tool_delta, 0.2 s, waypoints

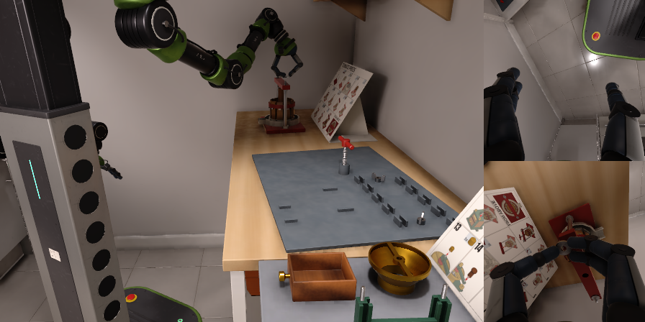R 177 217 1518, 6 100 0, -96 5 26, 11, tips 0 -15 129, 12 12 131, -12 14 131. L -572 593 1313, 15 95 26, -48 30 -82, 126, tips 0 75 145, 12 -74 147, -12 -74 147. Base. Camera 1339, -1 36 93, 100 4 0

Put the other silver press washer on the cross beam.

R489511493500499498489t500503498i500499499m500496498 L500500500i500500500m500500500 B500500500
